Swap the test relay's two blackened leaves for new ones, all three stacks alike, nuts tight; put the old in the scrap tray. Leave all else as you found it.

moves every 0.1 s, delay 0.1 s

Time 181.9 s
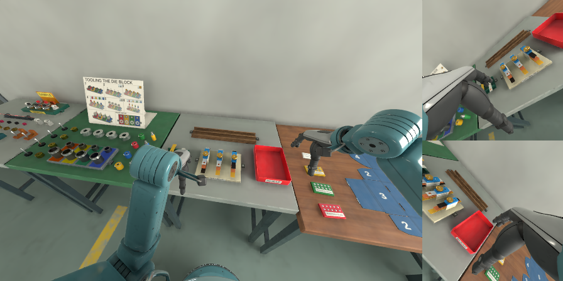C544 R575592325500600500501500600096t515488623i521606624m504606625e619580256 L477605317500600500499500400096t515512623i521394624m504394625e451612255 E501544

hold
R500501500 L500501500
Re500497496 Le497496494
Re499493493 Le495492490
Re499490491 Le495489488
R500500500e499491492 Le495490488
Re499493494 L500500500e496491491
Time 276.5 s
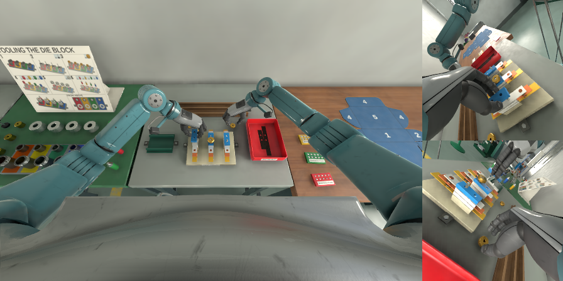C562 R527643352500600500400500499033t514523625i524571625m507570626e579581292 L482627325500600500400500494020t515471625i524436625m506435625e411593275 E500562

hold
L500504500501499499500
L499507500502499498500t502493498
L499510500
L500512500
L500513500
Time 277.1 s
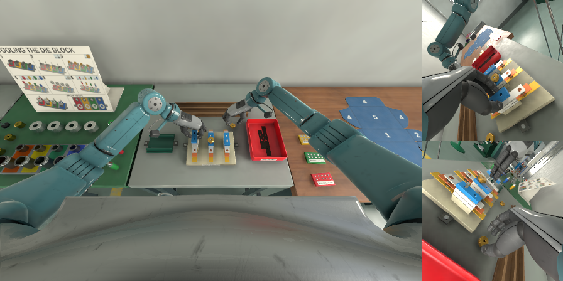C562 R527643352500600500400500499033t514523625i524571625m507570626e579581292 L481630325502600502400502493020t516471624i524436625m506435625e411594273 E500562

L500511500t500495499i499503499m500502499
L500507500t500498500i500501500m500501500
L500503500t500501500i500499500m500499500
Lt500501500m500498500
Lt500502500i500498500m500498500
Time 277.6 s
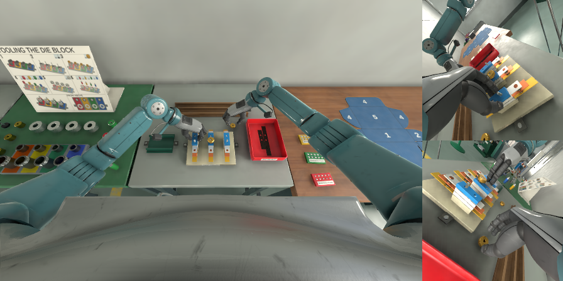C562 R527643352500600500400500499033t514523625i524571625m507570626e579581292 L481634325502600502400502493022t516472625i524436626m507435625e411595272 E500562

L500500500t500502500i500497500m500497500
L500499500i500498500m500498500
L500492500t500504500i500495500m500497500
L500484501500499500500
L497482508499496500500i500497500m500498500
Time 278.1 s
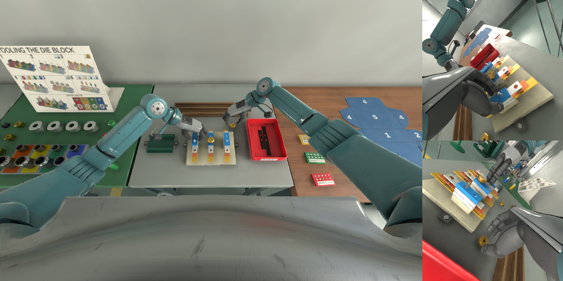C562 R527643352500600500400500499033t514523625i524571625m507570626e579581292 L481633325502600502400502493028t515475625i524432626m507431625e411595272 E500562

L493484518499493500500
L487491533499487501500
L483498545499482501500
L482504548500481501500
L484511543500483501500
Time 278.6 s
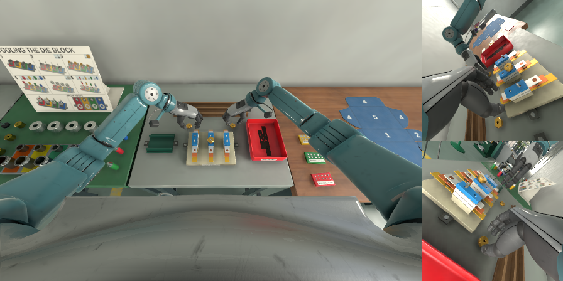C562 R527643352500600500400500499033t514523625i524571625m507570626e579581292 L476627338501600500403501474033t515477625i524429626m507429625e412591278 E500562

L489524528500488500500
L494536513501494500500
L498534504501498501500
L500524501
L500513500
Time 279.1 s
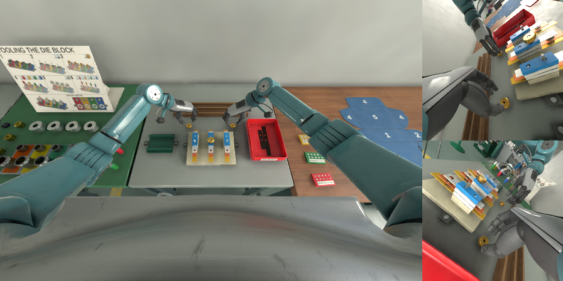C562 R527643352500600500400500499033t514523625i524571625m507570626e579581292 L471640351500600500410500457033t515477625i524429626m507429625e417592280 E500562

hold
hold
hold
R500505500 L500505500
R500510500 L500510500
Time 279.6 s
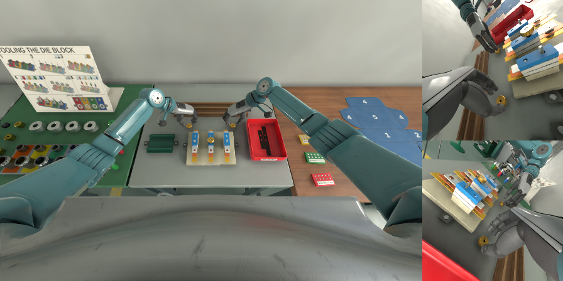C562 R527643352500600500400500499033t514523625i524571625m507570626e579581292 L471643351500600500410500457033t515477625i524429626m507429625e417592280 E500562

R500513500 L501513500
R500512500t501505499i500499500m499496499 L500512500t500496500i500504500m500503500
R500509500t501507499i500496500m499494499 L500509500t500493500i500506500m500505500
R500505500m500494500 L500505500i500506500m500505500
R500502500t500504500i500496500m500495500 Lt500494500i500506500m500505500
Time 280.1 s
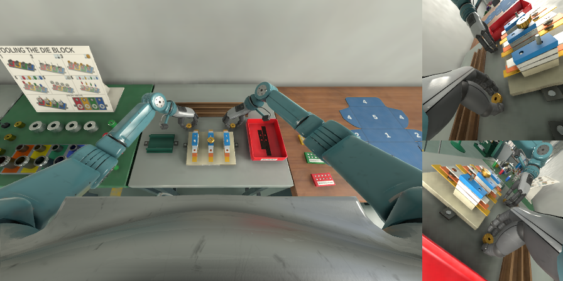C562 R527649352500600500400500499027t515527624i524569625m506567625e576582292 L471649351500600500410500457027t515474625i524432626m507432625e419593279 E500562

Rt500498500i500496500m500501500 Lt499500500i500506500m500501500
Lt500498499i499502499m500501499
Rt500499500i500496501 Lt500494498i499502499m500503499
Ri500496500 Lt501491498
R500499501i500495500 L500499500t501494498
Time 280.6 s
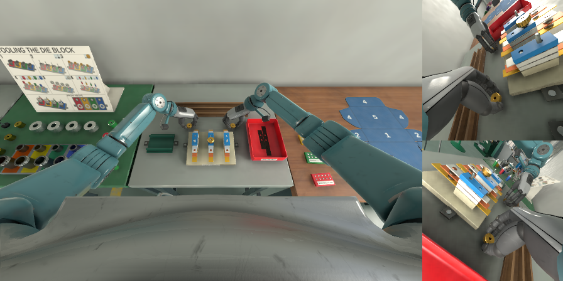C562 R527649352500600500400500499025t515526624i524564625m506567625e576582292 L471649351500600500410500457022t515472625i524436626m507434625e419593279 E500562

R500492501t501504499i499499499m500498499 L500491500t501494499
R500482500t501506499 L500480500t500495499
R500469500i499499500m500497500e516491502 L500467499500499500500
R499460499500498500500i500497499e516487504 L501458497500496499500
R498458495500489500500m500498500e509485507 L504457490500485499500e490503490
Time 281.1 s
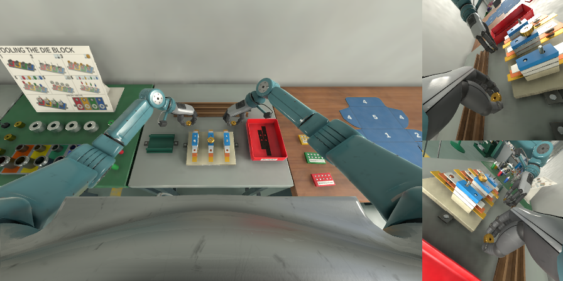C562 R527642352500600500400500499023t515527624i524564626m506566625e580581293 L471641351500600500410500456022t515472624i524436626m507434626e417592280 E500562

R497463489499478500500t500504499e499484511 L507464480500473500500t500494499i500503499e494512480
R495476484499466500500t500505499m500498499e487484515 L510479471500461501500t501493498m500504498e503521471
R493488481500457500500t500506499i499497500m500497499 L512491466500453500500e516527465
R492496480500453500500t500507499 L513497464500449499500i499503499e531529463
R493499479499452500500i499496499 L513498465500449499500e540525468
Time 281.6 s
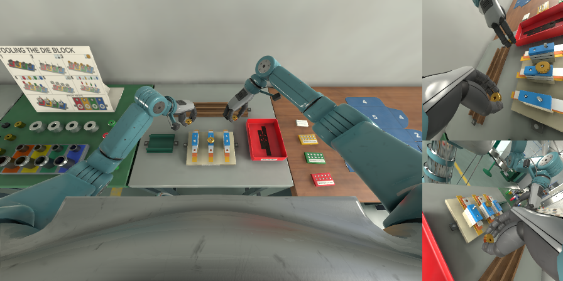C562 R525626346500600501412501453022t515527624i524563625m506565625e578573299 L475626339499600500446500416021t516471624i524436625m507434625e417600268 E500562

R493499479499452500500m500497499 L513499466500451500500t500493499e538516479
R492499479500453500500e472486510 L512500468500456500500e538510485
R492500479500453500500e477483510 L509501478500468500500e531506489
R493500479500453499500e480482509 L506503487500482501500
R492500479500453499500e483483507 L503503494499493501500
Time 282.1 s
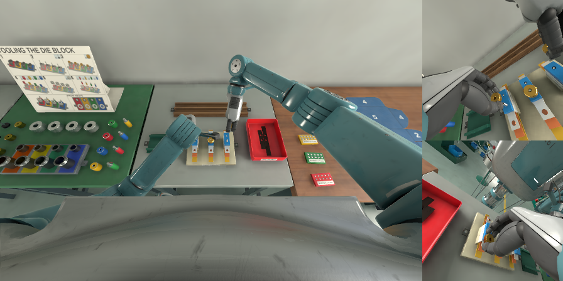C562 R521626334500600500481500402021t515527625i524562625m506565625e563566305 L481626323501600501525500403021t516472625i524436625m507434625e436608256 E500562

R492500480500453500500e486483506 L501503498
R493500480499455500500e489487504
R494500482499460500500e490486504
R496501488500473500500e493488504
R499502494500485500500
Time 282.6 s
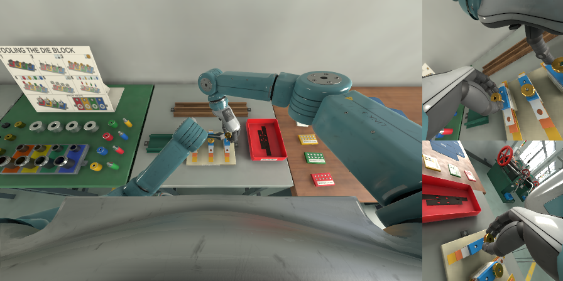C562 R517626323500600500561500421021t515527625i524562625m506565625e556557308 L481627322500600500532500405021t516472625i524436625m507434625e438608255 E500562

R499503497
R500502499
hold
hold
R500500500500500500500
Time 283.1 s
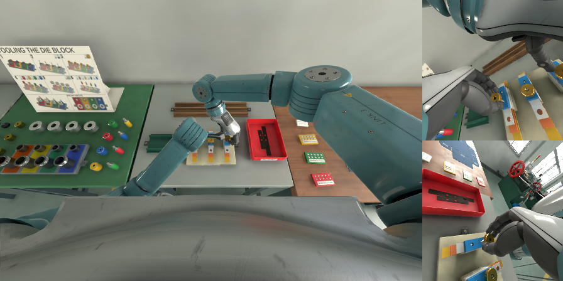C562 R517627322500600500571500430021t515527625i524562625m506565625e555556308 L482627322500600500531500405021t516472625i524436625m507434625e438608255 E500562

hold
R500501500t501509498m500495498 L500501500t500491498i500504499
R500504501t501513496i499494498m500493497 L501503500t500487496i499506498m499506498
R501507502t501514496 L502505500t500486496
R501508502i499493498 L501507500t501486496m499507498
R500508501 L500507500i499506499m500507498
R500506500 L500506501
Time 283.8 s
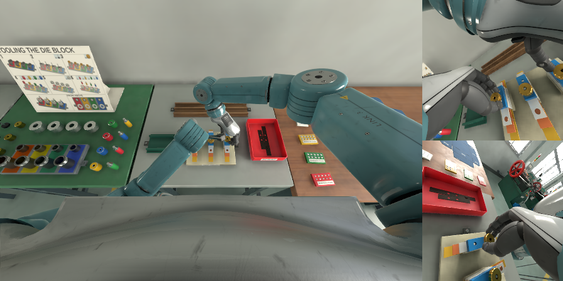C562 R517630322500600500571500430020t515528624i524562625m507565625e554557307 L482629322500600500531500405020t515470624i524436625m506434625e438609255 E500562

R500502500500502500500 L500506501501502500500
R499500500500515500500 L500504500501515500500
R499500500500530500500 L500501501500530500500
R499500500500543500500 L500501501499543500500
R499501501500551500500e527506498 L500501501500551500500e446484515
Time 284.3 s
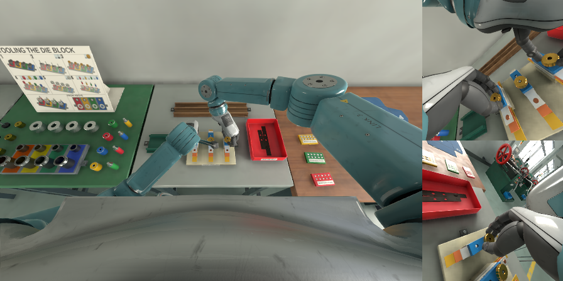C562 R517631322500600500547500412020t515528624i524562625m507565624e556560307 L482631322500600500502500400020t515471624i524438625m506435625e431608254 E500562

R499501501500554500500 L500501501500555500500
R499500501500553501500t501510498i499495499m499494499 L500501501499554499500t501489498i499503499m500504499
R500500502501547501500t500503500i500498500m500498500e541505492 L500501501499547499500t500496500i500501500m500501500
R500500502500538500500t499499500i500500499m500501500 L500501501500537499500t499500500i500499500m500499500
R499501501500523500500t499498500i500500499 L499501501500514499500t500500499i500498500m500498500
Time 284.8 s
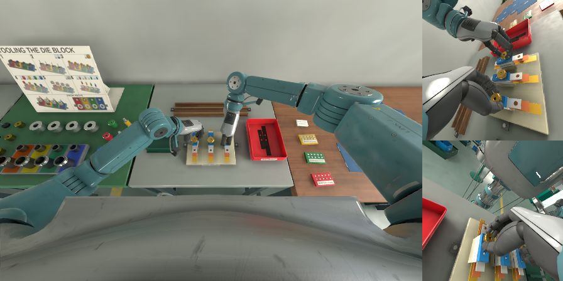C562 R517631322500600500458500409021t516528625i525563626m507566625e574563304 L482631322499600500422500438021t516473625i524438625m506436625e407597265 E500562

R498501500t499498499i499501499m500501499 L499500501500490499500t500501499i500497500m500497500
R497500497t500497500i499502500m500502500 L501500503500473500500t500501499i500497500m500497500
R497499493t500496500i499503500m500503500 L502499506500466500500t500503500i500496500m500496500
R501500488m500501500 L499498511500476500500t500503500m500498500
R505500483t499500499 L496499516
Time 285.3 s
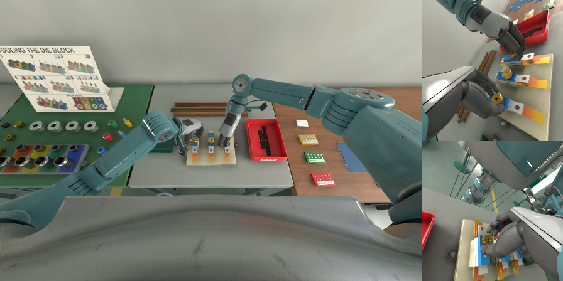C562 R516631319500600500446500416034t515519625i524567625m507569625e581564302 L482631324500600499445500417034t515480625i524433625m506431625e411600262 E500562

R500500481t500504499 L500500520501498500500t500497499
R492501482t500506499 L508499518
R484501489t499507499e493500503 L516499511t502493499
R480500498t496507499 L520500502t505492500
R482500509t493505499 L519500491t507494500
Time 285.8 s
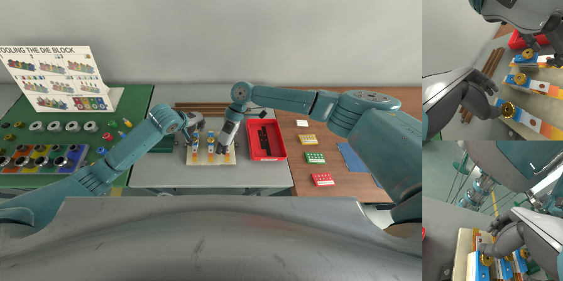C562 R513631312501600500446500416029t521524624i524567625m507568624e583565301 L485630331500600501446500416031t509477623i524432625m506431625e415600267 E500562

R488500517t492501500 L513500482t508499501
R499500519t494497501 L502501480t506503501
R508500517t497495501 L493501482t503505501
R515501510t500494501 L485501490t501506501
R519501502t501494501 L481501499t498507501
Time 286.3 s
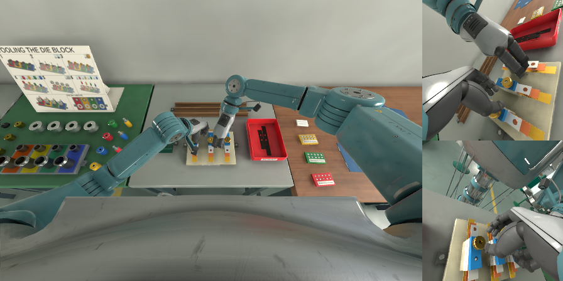C562 R511631320500600500446500416025t511527623i524567625m507568624e576564303 L487630323500600500446501416026t520472624i524432625m506431625e416602263 E500562

R517501492t504495501 L483501508t496506501
R512501483t507498501 L488500516t493503500
R501501480t507502500 L498500520t493499500
R492501481t506506500e503500498 L508500519t494495499
R484501488t502508499e493500502 L517499511t498493499
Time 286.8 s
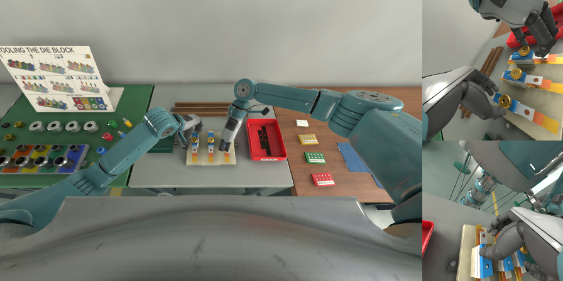C562 R516631315501600500446500416037t517516625i524567625m507568624e583565301 L481631329500600500447500415038t513484625i524432625m506431625e412600264 E500562

R480501497t499509499e485501504 L521500502t502491499
R481501507t495507499 L519500492t506493500
R487500516t492502500 L514500483t510497501
R498500519t492497501 L503500480t509503501
R508500518t494493501 L493501482t506507502
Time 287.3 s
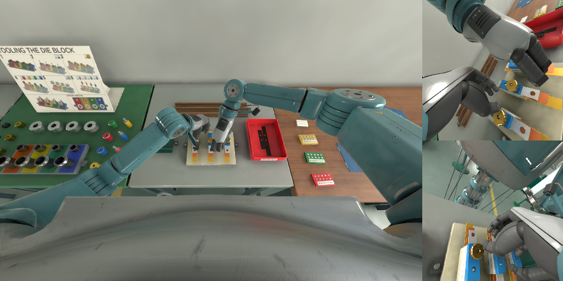C562 R509631317500600500446500416021t517532623i524567625m507568624e577565303 L489631327500600501446501416022t515469623i524432625m506431625e418601266 E500562

R516501511t497490502 L485501489t502509502
R519501504t500490502 L481501496t499509502
R516502502t504492501 L485502498t496507501
R509502503t506496501 L492501497t495504500
Rt504500500i500501500 L498500497t496500499i500498500
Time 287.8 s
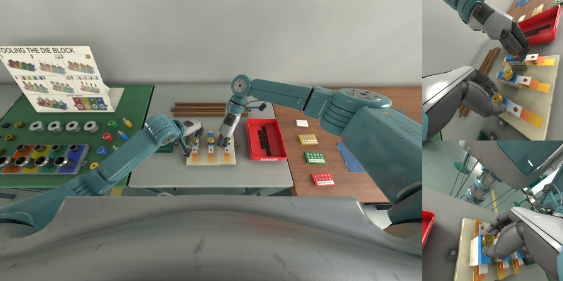C562 R516632321500600500446500416033t513520624i524567625m507568624e579565302 L482631322500600500446500416033t517480625i524432625m506431625e411601260 E500562

R500500501t502503500i500502500m500501500 Lt498497499
Rt501504500i500502500m500501501 L500500499
Lm500499500
L500500501
R498499498 L502500503
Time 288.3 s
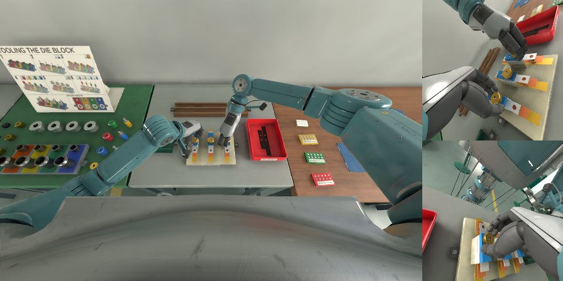C562 R516632322500600500446500416031t515523625i524569625m507569625e579565302 L482631322500600500446500416032t516477624i524430625m506430625e411601260 E500562

R497499494 L503500506
R502500488 L499500511
R505501483 L495500517
R500501481t501505499e511499497 L499499520t499495500
R492501482t500508499 L508500518t499492500
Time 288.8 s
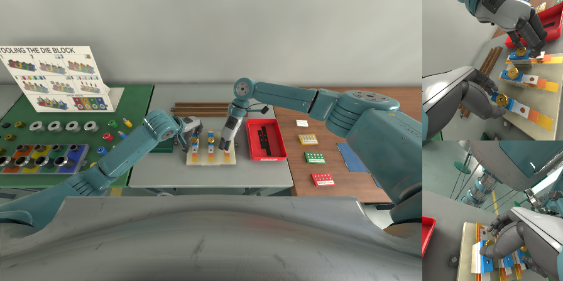C562 R517632317500600500446501416037t516518625i524570625m507569625e582565301 L481632327500600500446500416037t514482625i524430625m506430625e412600263 E500562

R484500489t498508499 L516500511t502491499
R480500498t496507499 L520500501t504492499
R481500508t494504499 L518500491t506495499
R488500516t494500499 L512501484t506499500
R499501519t496497500 L502501481t504502501
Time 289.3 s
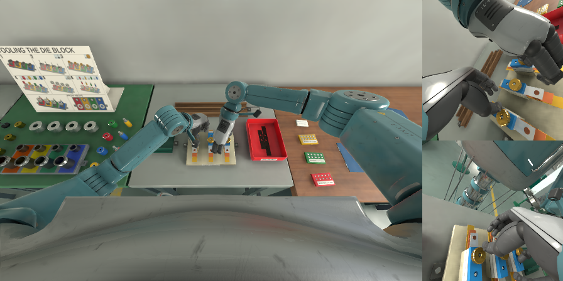C562 R509631316500600500446500416025t515530623i524570625m507569625e576565303 L489631328500600500446500416025t515470623i524430625m506430625e419601266 E500562

R508501517t497496500 L493501483t503505501
R515500510t499494501 L485501490t501506501
R519500503t501494501 L481501497t498507501
R516501502t505495502 L485501498t496506501
R509502503t507498501 L491501497t493503501
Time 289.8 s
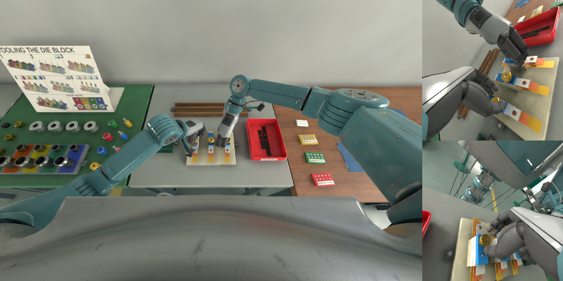C562 R515632321500600500446500416031t509523624i524570625m507569625e578565303 L483631322500600500446500416031t521476624i524430625m506430625e413602261 E500562

R503501503t506499501 L496501498t495501500
Rt502501500 L499500499t498499500
Rm500501500
hold
L500500500500498500500t500499500
Rt500501500 L500500500500486500500
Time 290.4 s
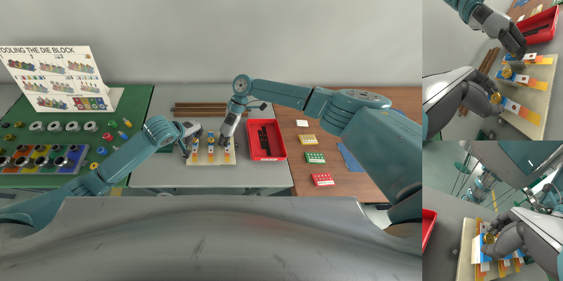C562 R516632322500600500446500416032t515523625i524570625m507570625e579565302 L482632321500600500446500416032t515477625i524430625m506430625e411601260 E500562

L500500500500472500500
L501500500500460500500e537515488
L500500500500454500500t500496500i500503500m500503500
L500499500500456500500t500494500i500505500m500505500
L500499500500464501500t500494500i500505500
